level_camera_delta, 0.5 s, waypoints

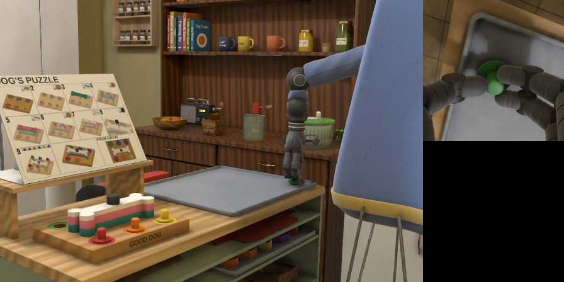R 311 429 1891, 0 100 0, -40 0 -92, 9, tips 0 -18 158, 15 13 160, -15 13 160. Base. Camera 1338, 0 15 99, 100 -1 0

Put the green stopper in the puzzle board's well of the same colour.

R480460480500500500491t500505497i500495498m500497498 B500500500
